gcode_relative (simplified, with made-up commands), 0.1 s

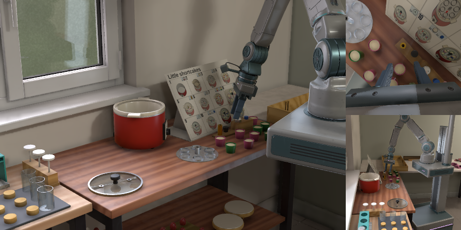R 443 -140 769, 22 16 -96, 59 -81 0, 47. Base. Camera -368 1485 1343, 53 -79 -31, -83 -55 -1

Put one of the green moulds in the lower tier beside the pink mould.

G91 G1 X-12.4 Y-15.4 Z-6.8 A0.0 B-0.1 C2.0 S47.1
